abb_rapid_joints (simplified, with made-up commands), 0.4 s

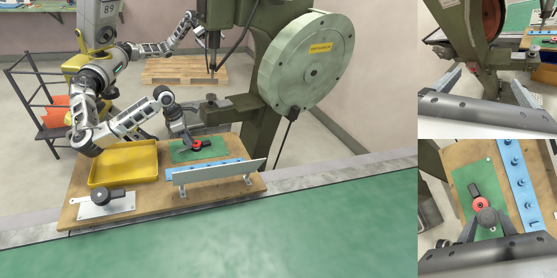R joints 65 63 -44 101 -104 95 18, 498 -344 870, 36 8 -93, 21 -98 0, 46. L joints 72 49 -25 92 -96 79 -36, 563 257 1062, 68 -56 -48, -73 -54 -42, 110. Torso joints 236. Base. Camera 597 -983 1426, -2 76 -65, 100 6 4
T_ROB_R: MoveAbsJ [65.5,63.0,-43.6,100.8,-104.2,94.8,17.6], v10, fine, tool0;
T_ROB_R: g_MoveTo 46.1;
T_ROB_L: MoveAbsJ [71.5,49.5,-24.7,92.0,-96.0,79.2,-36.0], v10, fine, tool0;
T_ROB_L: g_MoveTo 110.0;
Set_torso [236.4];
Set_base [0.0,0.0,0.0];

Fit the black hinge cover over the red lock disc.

T_ROB_R: MoveAbsJ [65.0,63.1,-43.7,100.9,-104.2,94.3,17.5], v10, fine, tool0;
T_ROB_R: g_MoveTo 36.2;
Set_base [-0.1,0.0,0.0];
